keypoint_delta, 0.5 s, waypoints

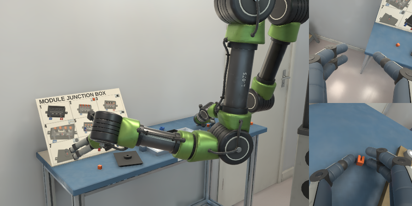R 314 553 1750, 42 47 78, 90 -34 -28, 19, tips 0 -18 146, 12 17 147, -12 18 147. L -221 381 925, -64 58 50, 62 0 79, 45, tips 0 32 146, 12 -31 147, -12 -31 147. Base. Camera 1434, 0 24 97, 100 0 0

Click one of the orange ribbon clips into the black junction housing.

R500502498509497498490503504t500506500i500495500m500495500 L500500500t500500499i500499500m500499500
